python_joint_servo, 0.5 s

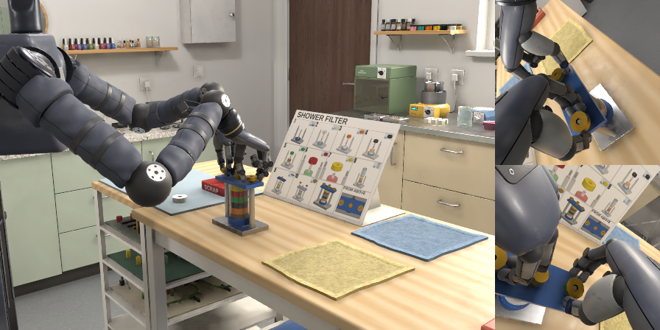R joints 46 18 -47 100 26 -87 35, 576 -48 1003, -1 0 -100, 96 26 0, 27, tips 15 27 124, 24 69 125, 6 68 125, -10 40 64, -21 39 58. L joints 51 29 -51 98 69 -75 -19, 526 52 1002, 0 2 -100, -34 94 2, 27, tips 15 -27 124, 23 -69 125, 6 -68 125, -10 -40 65, -22 -39 58. Torso joints 783. Base. Camera 290 -1450 1370, 19 96 -23, 98 -20 -2
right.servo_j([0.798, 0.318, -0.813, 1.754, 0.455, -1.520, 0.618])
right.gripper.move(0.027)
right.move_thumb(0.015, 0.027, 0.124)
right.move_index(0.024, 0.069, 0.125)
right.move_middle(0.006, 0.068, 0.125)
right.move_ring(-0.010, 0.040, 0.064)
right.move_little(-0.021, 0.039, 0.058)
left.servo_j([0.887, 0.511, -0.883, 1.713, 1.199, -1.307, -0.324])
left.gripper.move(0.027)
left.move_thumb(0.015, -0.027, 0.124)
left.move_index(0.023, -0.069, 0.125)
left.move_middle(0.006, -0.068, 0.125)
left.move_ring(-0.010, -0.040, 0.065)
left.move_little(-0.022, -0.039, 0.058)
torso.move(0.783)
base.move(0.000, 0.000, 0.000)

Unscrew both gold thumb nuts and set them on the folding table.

right.servo_j([0.861, 0.398, -0.802, 1.634, 0.904, -1.324, -0.008])
right.gripper.move(0.006)
right.move_thumb(0.018, 0.050, 0.117)
right.move_index(0.022, 0.058, 0.122)
right.move_middle(0.006, 0.057, 0.121)
right.move_ring(-0.010, 0.041, 0.060)
right.move_little(-0.021, 0.040, 0.055)
left.servo_j([0.851, 0.532, -0.942, 1.902, 0.768, -1.334, 0.423])
left.gripper.move(0.006)
left.move_thumb(0.017, -0.050, 0.117)
left.move_index(0.022, -0.058, 0.123)
left.move_middle(0.006, -0.057, 0.122)
left.move_ring(-0.010, -0.040, 0.059)
left.move_little(-0.021, -0.040, 0.054)
